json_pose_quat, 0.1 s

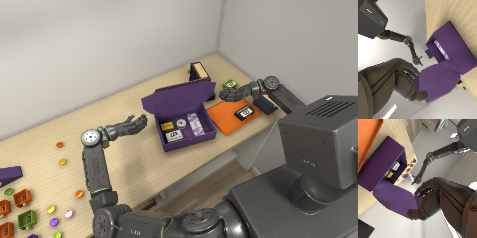R 578 -150 193, 77 62 -15, -63 78 0, 37, tips 13 14 104, 17 64 106, 3 64 105, -11 65 102, -23 67 92. L 586 252 192, 75 -65 -14, 66 75 0, 42, tips 13 -12 105, 17 -67 106, 3 -67 105, -10 -67 102, -23 -69 92. Base. Camera 25 287 865, 57 -22 -79, -38 -92 -2
{"right": {"position": [0.578, -0.150, 0.193], "rotation": [0.616, -0.252, 0.714, 0.220], "gripper": 0.037, "thumb": [0.013, 0.014, 0.104], "index": [0.017, 0.064, 0.106], "middle": [0.003, 0.064, 0.105], "ring": [-0.011, 0.065, 0.102], "little": [-0.023, 0.067, 0.092]}, "left": {"position": [0.586, 0.252, 0.192], "rotation": [0.613, 0.265, 0.708, -0.229], "gripper": 0.042, "thumb": [0.013, -0.012, 0.105], "index": [0.017, -0.067, 0.106], "middle": [0.003, -0.067, 0.105], "ring": [-0.010, -0.067, 0.102], "little": [-0.023, -0.069, 0.092]}, "base": [0.000, 0.000, 0.000]}

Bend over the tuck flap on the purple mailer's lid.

{"right": {"position": [0.573, -0.141, 0.189], "rotation": [0.596, -0.199, 0.746, 0.222], "gripper": 0.028, "thumb": [0.013, 0.019, 0.104], "index": [0.017, 0.059, 0.106], "middle": [0.003, 0.060, 0.105], "ring": [-0.011, 0.060, 0.102], "little": [-0.023, 0.064, 0.092]}, "left": {"position": [0.585, 0.252, 0.196], "rotation": [0.588, 0.241, 0.728, -0.256], "gripper": 0.059, "thumb": [0.013, -0.003, 0.105], "index": [0.017, -0.075, 0.106], "middle": [0.003, -0.075, 0.106], "ring": [-0.010, -0.076, 0.102], "little": [-0.023, -0.075, 0.092]}}
